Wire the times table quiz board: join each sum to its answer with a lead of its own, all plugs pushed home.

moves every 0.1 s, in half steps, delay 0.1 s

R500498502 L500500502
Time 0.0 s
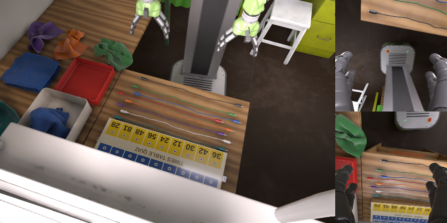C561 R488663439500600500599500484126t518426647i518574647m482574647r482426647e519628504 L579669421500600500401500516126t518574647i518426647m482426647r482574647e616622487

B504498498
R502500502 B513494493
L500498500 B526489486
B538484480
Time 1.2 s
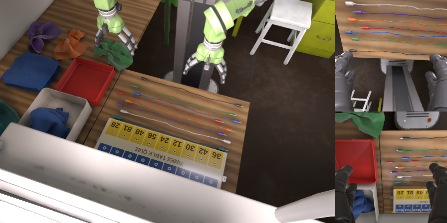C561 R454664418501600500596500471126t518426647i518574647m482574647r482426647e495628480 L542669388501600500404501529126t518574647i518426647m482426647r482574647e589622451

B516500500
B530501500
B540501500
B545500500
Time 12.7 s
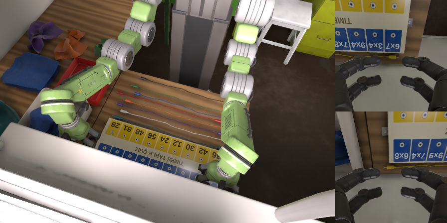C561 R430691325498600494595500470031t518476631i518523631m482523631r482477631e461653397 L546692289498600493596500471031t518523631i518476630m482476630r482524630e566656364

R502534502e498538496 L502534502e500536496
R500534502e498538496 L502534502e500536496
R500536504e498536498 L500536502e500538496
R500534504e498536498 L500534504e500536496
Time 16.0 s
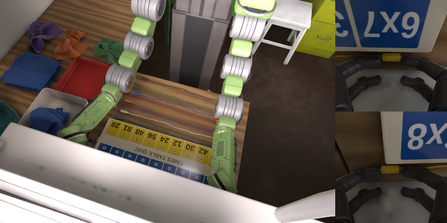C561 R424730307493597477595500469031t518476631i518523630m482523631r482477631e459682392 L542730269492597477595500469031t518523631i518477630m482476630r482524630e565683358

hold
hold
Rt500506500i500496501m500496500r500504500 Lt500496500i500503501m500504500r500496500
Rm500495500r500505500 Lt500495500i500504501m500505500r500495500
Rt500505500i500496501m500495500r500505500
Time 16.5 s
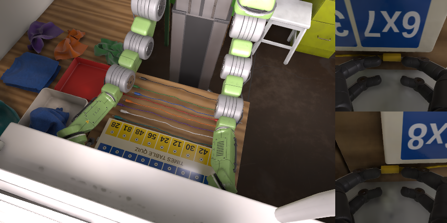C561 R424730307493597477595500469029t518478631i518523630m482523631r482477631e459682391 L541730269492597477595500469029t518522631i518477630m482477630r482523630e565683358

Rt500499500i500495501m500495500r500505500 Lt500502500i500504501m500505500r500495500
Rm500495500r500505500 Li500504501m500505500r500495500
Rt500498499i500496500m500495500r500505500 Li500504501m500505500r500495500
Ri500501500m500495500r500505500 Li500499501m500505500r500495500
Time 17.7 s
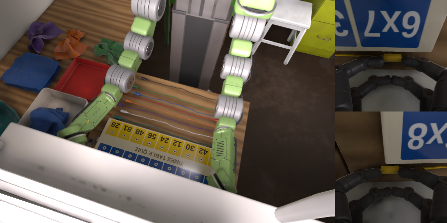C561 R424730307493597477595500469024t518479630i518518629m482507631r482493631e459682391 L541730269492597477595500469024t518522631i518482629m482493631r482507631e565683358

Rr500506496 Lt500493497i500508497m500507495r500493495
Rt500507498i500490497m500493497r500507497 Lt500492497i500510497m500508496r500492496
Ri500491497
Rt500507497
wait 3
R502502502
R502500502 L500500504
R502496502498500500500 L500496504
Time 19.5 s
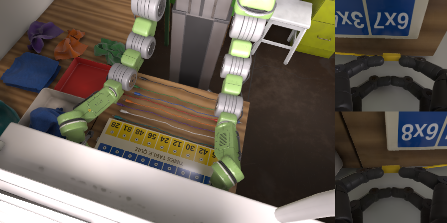C561 R424717309489594467595500469022t518482631i518519631m482506630r482494630e461685396 L542717271489594467595500469021t518519631i518481631m482494630r482506630e566686362

R500486502498500500500 L500488504i500511494
R500496502
hold
L502498502
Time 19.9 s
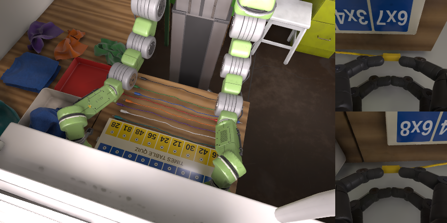C561 R424714309489593464595500469022t518482631i518519631m482506630r482494630e461685397 L542714271488593464595500469021t518519631i518481631m482494630r482506630e566686363

L502498502
hold
L502498502
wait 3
R507498512502500500500 L507496514502500500500
R516498525504500500500 L512496527504500498500
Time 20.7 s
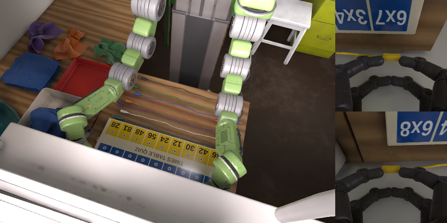C561 R424714309489593464595500469022t518482631i518519631m482506630r482494630e461685397 L542714271488593465595500469021t518519631i518481631m482494630r482506630e567686362

R527496544506500498500 L519498547506500498500
R534494558508500498500 L526498563510500497500
R540496568512500495500t500505498i500489494 L531496574512500497500
R542498572512500495500 L531496576512500495500
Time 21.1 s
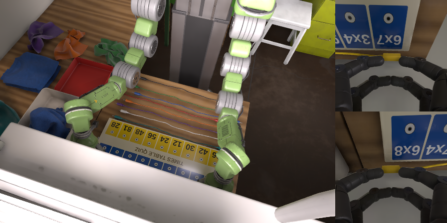C561 R430714319490594468595500469022t518482631i518519631m482506630r482494630e463688401 L547713281490594469595500469021t518519631i518481631m482494630r482506630e568689367

R540502568512500495500 L529502572512500495500
R536506562512500497500 L526508567512500495500
R529514550510498497500 L521516551
R522522537 L516524537506500498500t500494498i500511494
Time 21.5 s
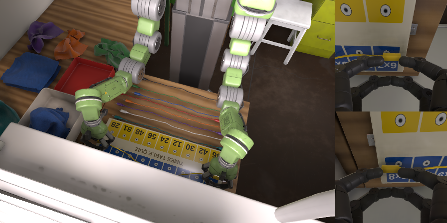C561 R437714332492596475595500469021t518481632i518518630m482506630r482494630e468691409 L552714296492597475595500469021t518519631i518482631m482494630r482506630e571693375

R515524523 L509524523
R509520513t500507496i500490496 L505520514502500500500
R502514508 L502514506
R500508504 Lt500492496
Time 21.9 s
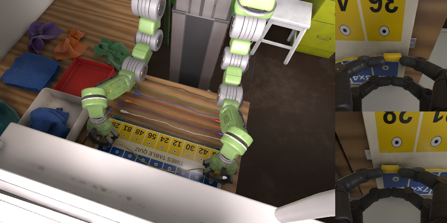C561 R440719336493597477595500470021t518481632i518518630m482506630r482494630e470695414 L554719300492597477595500469021t518520633i518483630m482494630r482506630e572696380

R500502502 L500502502
hold
hold
Rt500506497i500491496 Lt500493496i500509496m500507496r500493496
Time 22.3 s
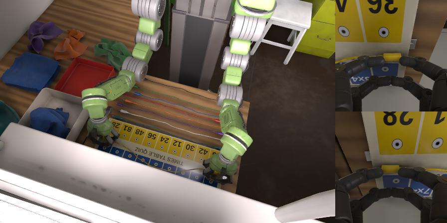C561 R440720336493597477595500470022t518481632i518518630m482506630r482494630e471695414 L554719300493597477595500469021t518520633i518483630m482494630r482506630e572697380

Rt500503498i500496498m500497498r500503498 Lt500497498i500504498m500503498r500497498
Rt500499500i500500499m500500501r500500501 Lt500501500i500500501m500500501r500500501
Ri500501500m500501500r500499500 Li500499500m500499500r500501500
Rt500498500i500502500m500502500r500498500 Lt500502501i500498500m500498500r500502500
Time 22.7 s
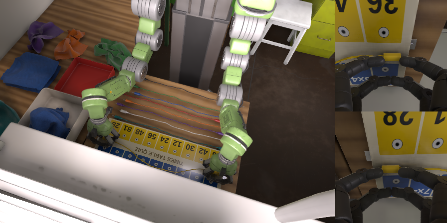C561 R440720336493597477595500470022t518481631i518519630m482507631r482493631e471695414 L554720300493597477595500469021t518520632i518482630m482493631r482507631e572697380

Rt500497500i500503500m500502499r500498499 Lt500503500i500497499m500498499r500502499
Rt500495500i500504500m500504499r500496499 L502498502t500505500i500496500m500496500r500504500
Rt500493499i500509500m500515500r500485500 Lt500507499i500491500m500485500r500515500
Rt500495500m500516501r500484501 Li500491500m500484500r500516500
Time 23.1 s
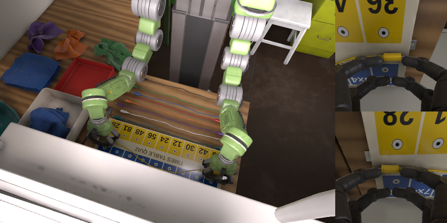C561 R440720336493597477595500470030t518476631i518522630m482510630r482490630e471695414 L554720300492597477595500469029t518524632i518479630m482490630r482510630e572697380

Rt500499500i500504500 Lt500500498i500495500
Ri500499500 Lt500498499i500500501m500494500r500506500
Rt500502500i500497500 Li500503500
Lt500499500i500503500
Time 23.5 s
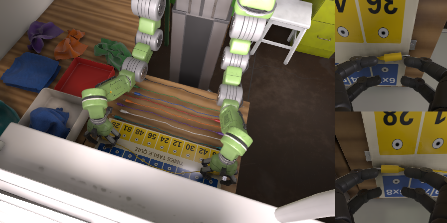C561 R440720336493597477595500470037t518474631i518527630m482524631r482476631e471695414 L554720300492597477595500469037t518526631i518473631m482476630r482524630e573697380

hold
hold
L500496502
R500490502e500484500 L500488502e498488498
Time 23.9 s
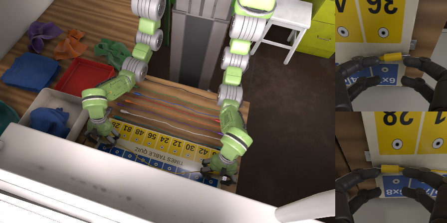C561 R440720336493597477595500470035t518475631i518525630m482525631r482475631e471695414 L554720300492597477595500469034t518525631i518475630m482475630r482525630e573697380

R500476502e500470500 L500476502e498474500
R502460502e500458498 L500460502e498460500
R502450502e500450498 L500450504e500450500
R500438502e498442496 L500440502e500442496
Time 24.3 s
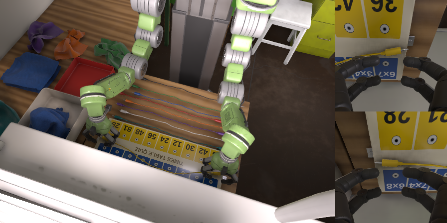C561 R440714336493597477595500470034t518475631i518525630m482525631r482475631e471690414 L554714300492597477595500469034t518525631i518475630m482475630r482525630e572692380

R500436502e498442494 L502436502e500442496
R500444502e498448496 L502444502e500448496
R502450502e500452496 L500450502e500452498
R500452502e500454498 L500454502e500454498
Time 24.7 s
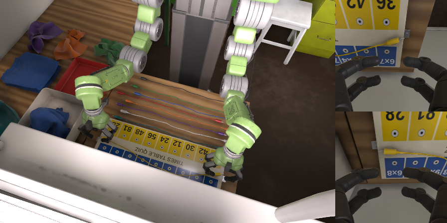C561 R440702336493597477595500470034t518475631i518525630m482525631r482475631e471679414 L554702300492597477595500469034t518525631i518475630m482475630r482525630e572680380

R500452502e500452498 L500452502e500452498
R500454502e500452498 L502454502e500454498
R502454502e500454498 L500452502e500454498
R502458502e500458498 L500456502e500456498
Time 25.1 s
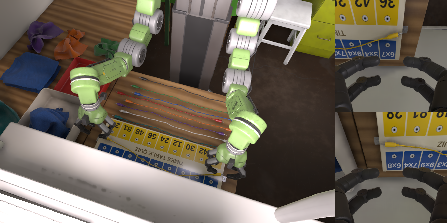C561 R440693336493597477595500470034t518475631i518525630m482525631r482475631e471669414 L554693300492597477595500469034t518525631i518475630m482475630r482525630e572671380

R500468502e500466500 L500468502e500464500
Re500480500 Le500482500
hold
hold
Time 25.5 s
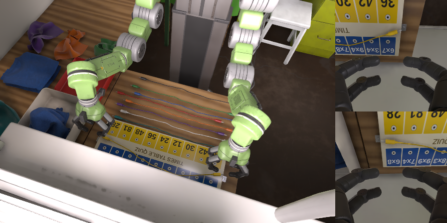C561 R440688336493597477595500470034t518475631i518525630m482525631r482475631e471662415 L554688300492597477595500469034t518525631i518475630m482475630r482525630e573664381

hold
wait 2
Lt500503504i500496504m500496504r500504504
Lt500516513i500483513m500483513r500517513
Lt500534517i500465517m500465517r500535517
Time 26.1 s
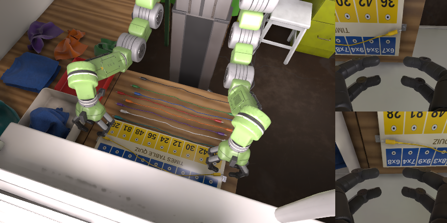C561 R440688336493597477595500470034t518475631i518525630m482525631r482475631e471662415 L554687300492597477595500469036t518526632i518474631m482475631r482525631e573664381

Lt500542511i500463512m500462512r500538512
Lt500530502i500470503m500469503r500531503
Lt500515498i500484499m500483499
Lm500493499r500507499
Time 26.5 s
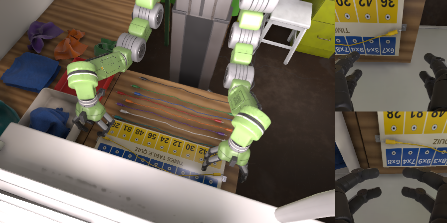C561 R440688336493597477595500470034t518475631i518525630m482525631r482475631e471662415 L554687300492597477595500469119t518569648i518434648m482433648r482567648e573664381

hold
Lt500501500i500499500
Rt500496504i500504505m500504504r500496504
Rt500484512i500517513m500517513r500483513
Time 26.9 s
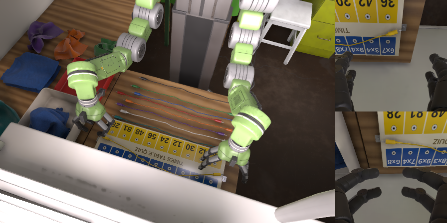C561 R440688336493597477595500470034t518475631i518525630m482525631r482475631e471662415 L554687300492597477595500469126t518574647i518426647m482426647r482574647e573664381

Rt500467516i500534516m500535516r500465516
Rt500460510i500537511m500538511r500462511
Ri500530503m500531503r500469503
Rt500483499i500517499r500483499
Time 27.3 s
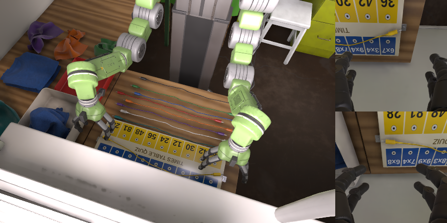C561 R440688336493597477595500470099t518443648i518557647m482557647r482443647e471662415 L554687300492597477595500469126t518574647i518426647m482426647r482574647e573664381

Rm500507499
hold
Rt500503500i500497500m500498500r500502500 Lt500498500i500502500m500502500r500498500
R502498504504496502500t500511500i500491500m500492500r500508500 L502498502502504496500t500492500i500507500m500507500r500493500
R502500504510492503500t500513500i500487500m500488500r500512500 L504498504503510490500t500488500i500512500m500512500r500488500
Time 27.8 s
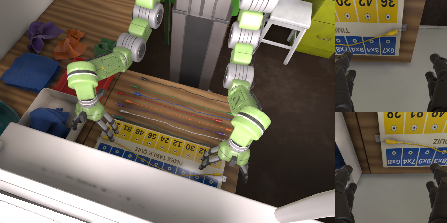C561 R440688336493597477595500470126t518427647i518573646m482573647r482427647e471662415 L554687300492597477595500469126t518574647i518426647m482427647r482573647e573664381

R502502504519482509500t500510500i500488500m500489500r500512500 L506498504507520482500t500489500i500511500m500511500r500489500
R502506504529474512500t500507500i500488500m500489500r500511500 L510500505510528473500t500492499i500510499m500511499r500489499
R504508506537466518500t500505500i500488500m500489500r500511500 L512498505512538465500t500494500i500511500m500511500r500489500
R506510506543458519500t500505500i500488500m500489500r500512500 L512500505513544457500t500495500i500511500m500511500r500489500
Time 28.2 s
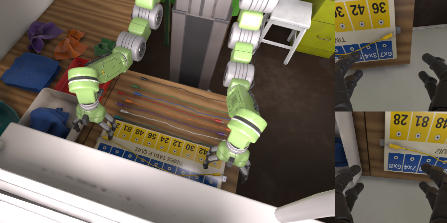C561 R440689337489599488598508482101t518441647i518558647m482559647r482441647e471657411 L556687300502598482590491457104t518560647i518440647m482441647r482559647e571659379

R506512506547456521500t500505500i500488500m500489500r500511500 L512500505515548455500t500494500i500512500m500512500r500488500
R506510506547456521500t500507500i500488500m500489500r500512500 L512500505517548453500t500493500i500511500m500511500r500489500
R508512505547456521500t500508500i500488500m500489500r500512500 L510504505515546455500t500492500i500511500m500511500r500489500
R510512503547456521500t500509500i500488500m500488500r500512500 L508510505514542459500t500492500i500512500m500512500r500488500
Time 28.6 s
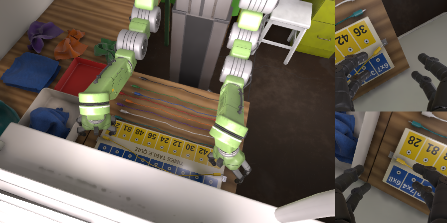C561 R441691339475596515596523517080t518448647i518543647m482546647r482455647e475646403 L559688301527596489564473428082t518552647i518454647m482455647r482545647e566652378

R510514503548454523500t500509500i500488500m500488500r500512500e529482458 L508518505512536465500t500491500i500512500m500512500r500488500
R510514503548454523500t500509500i500488500m500488500r500512500e532504464 L506520504508528473500t500491500i500512500m500512500r500488500e490502501
R512516503547456521500t500510500i500488500m500488500r500512500 L504520504505516484500t500491500i500512500m500512500r500488500e492510504
R512516503545456521500t500512500i500495500m500489500r500505500 L502516504502508492500t500488500i500511500m500511500r500489500
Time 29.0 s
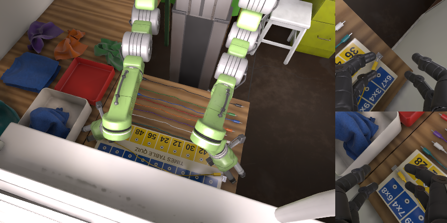C561 R442694339452581534580524555054t518459647i518529647m482532647r482469647e481642395 L561691302547587487535468412058t518542647i518468647m482468647r482532647e562651380

R512520503545456521500t500512500i500496500m500494500r500506500 L500508504t500488500i500506500m500506500r500494500
R512526505543458519500t500513500i500498500m500496500 L500502504t500488500i500504500m500504500r500496500
R512530505537464518500t500504499i500491498m500492498r500509498 L500498502500500500500t500498499i500505499m500505499r500495499
R510532503531470514500t500502500i500499500m500499500r500502500 Lt500493498i500514496m500514496r500486496
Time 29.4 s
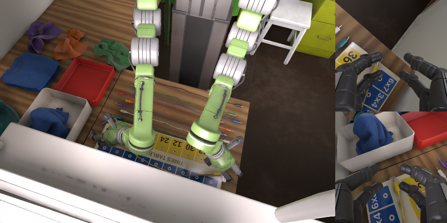C561 R444698340430560539556511582032t518474647i518522647m482522647r482477647e488643391 L561693302550586486531467411033t518527647i518478647m482478647r482522647e561653381

R506530504521480509500t500503500 L500498502t500496500i500501500m500499500r500501500
R504524504512488505500 Lt500493499i500506498m500506498r500494498
R502514504 Lt500499501i500493502m500493502r500507502
hold
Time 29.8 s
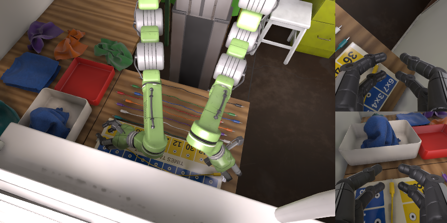C561 R445704340420547537542500591026t518478647i518520646m482520647r482480647e491648390 L561693302550586486531468411021t518521646i518484645m482484645r482516645e561653380

Lt500501501
hold
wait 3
R498498504 L498498504
hold
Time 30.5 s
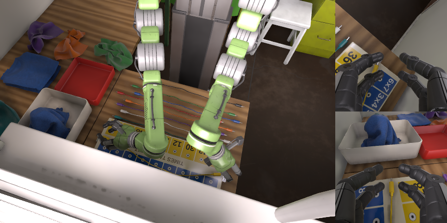C561 R445704340420547536541500591026t518479647i518521647m482521647r482480647e492648390 L561693302550586486531468411026t518521647i518479647m482479647r482521647e561653380

hold
hold
R500510502t500505500i500496500m500495500r500505500
R500522504500498500500i500495500e500526498 Le498498496
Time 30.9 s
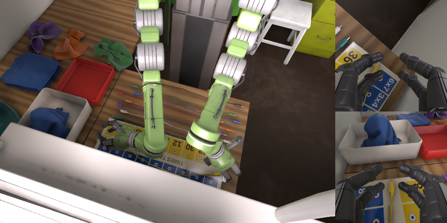C561 R445704340420547536541500591026t518479647i518521647m482521647r482480647e491648390 L561693302550586486531467411026t518521647i518479647m482479647r482521647e561653380

R498534504t500501500i500499500m500498500r500502500
R498542504t500507498i500491497m500490497r500510497
R498538502t500501500i500498500m500499500r500501500 L500498502
R500534504
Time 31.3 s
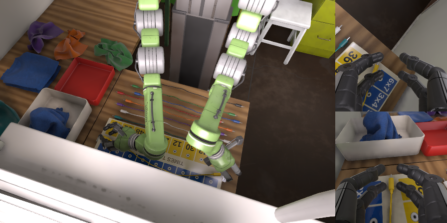C561 R445711340419547536540500591017t518484646i518516646m482516646r482485646e491653390 L561693302550586486531467411026t518521647i518479647m482479647r482521647e561652380

R500522504m500503501
R500512504
R500504502
hold
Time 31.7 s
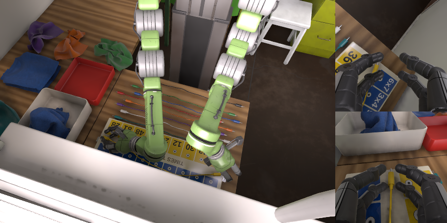C561 R445716340419547536540500591014t518485647i518515646m482515647r482485647e492655389 L561693302550586486531467411026t518521647i518479647m482479647r482521647e561653380

R500502504500500500500
Rr500499500
hold
Rt500503500i500498500m500497500r500502500
Rt500505500i500495500m500495500r500504500
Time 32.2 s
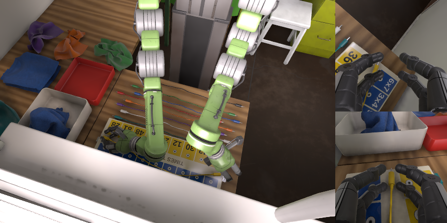C561 R445716340419547536540500592015t518485647i518515646m482516647r482485646e492655388 L561693302550586486531467411026t518521647i518479647m482479647r482521647e561653380

Rt500505500
Rt500505500i500495500m500494500r500505500
Rt500505500i500495500m500493499r500505500
Rt500505500i500495500m500493499r500505500
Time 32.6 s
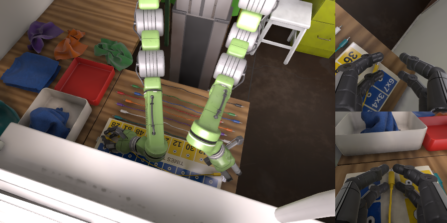C561 R445716340419547536540500592004t518490647i518510647m482515648r482489646e492655388 L561693302550586486531467411026t518521647i518479647m482479647r482521647e561653380

Rt500504500i500495500m500492499r500505500
Rm500492499r500502500
Rt500502499i500497499m500495498r500502499
R496500504t500505498i500494497m500491496r500506497
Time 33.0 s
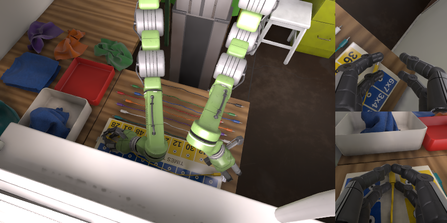C561 R445716340419547536540500592000t518494647i518507648m482513649r482493647e492655388 L561693302550586486531467411026t518521647i518479647m482479647r482521647e561653380

R496492504 L496500502
R498480504496502500500t500505498i500493497m500491497 L494502502502502498500
R502470504494504498500t500505498m500492497r500506498 L494502504
R504466506486510495500 L494502506502502496500
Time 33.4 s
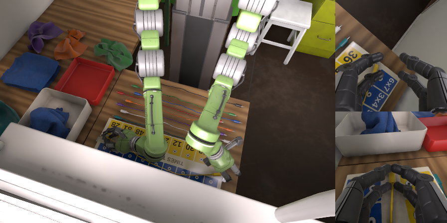C561 R445715340419547536541500591000t518495647i518507647m482511647r482493647e491655389 L561694302550585486530468410026t518521647i518479647m482479647r482521647e561653380

R506466506477516489500 L494504506502502496500
R508470507467524486500 L494506506502504496500
R508474507459528482500 L492508506502504496500
R510480507453532481500 L490506505504504494500
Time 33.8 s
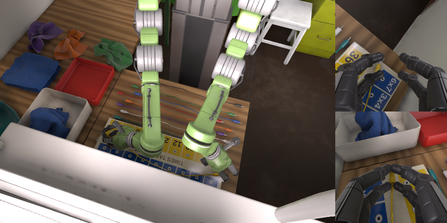C561 R446709341427558536550511586000t518495647i518507647m482511647r482493647e490653394 L559695302552584487528469409026t518521647i518479647m482479647r482521647e560653380

R512482507451534479500 L490504505505506490500
R512482507452536477500 L490506503511512481500
R512484507452536477500 L488508503514518471500
R514486507453534479500 L484506501520526463500
